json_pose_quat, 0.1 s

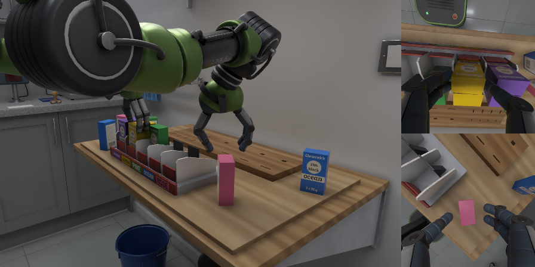R 415 -80 151, 26 14 -95, 77 -62 12, 55, tips 0 -37 146, 12 36 147, -12 36 147. L 370 274 138, 15 3 -99, -1 100 3, 50, tips 0 34 145, 12 -34 146, -12 -34 146. Base. Camera -16 -538 338, 60 76 -25, 79 -62 0
{"right": {"position": [0.415, -0.080, 0.151], "rotation": [0.004, -0.888, -0.434, -0.150], "gripper": 0.055, "thumb": [0.000, -0.037, 0.146], "index": [0.012, 0.036, 0.147], "middle": [-0.012, 0.036, 0.147]}, "left": {"position": [0.370, 0.274, 0.138], "rotation": [0.075, -0.002, 0.997, 0.016], "gripper": 0.050, "thumb": [0.000, 0.034, 0.145], "index": [0.012, -0.034, 0.146], "middle": [-0.012, -0.034, 0.146]}, "base": [0.000, 0.000, 0.000]}

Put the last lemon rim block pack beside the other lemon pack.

{"right": {"position": [0.415, -0.081, 0.122], "rotation": [0.009, -0.888, -0.434, -0.152], "gripper": 0.046, "thumb": [0.000, -0.032, 0.146], "index": [0.012, 0.031, 0.147], "middle": [-0.012, 0.031, 0.147]}, "left": {"position": [0.370, 0.275, 0.136], "rotation": [0.074, -0.002, 0.997, 0.016], "gripper": 0.037, "thumb": [0.000, 0.033, 0.145], "index": [0.012, -0.033, 0.146], "middle": [-0.012, -0.034, 0.147]}}
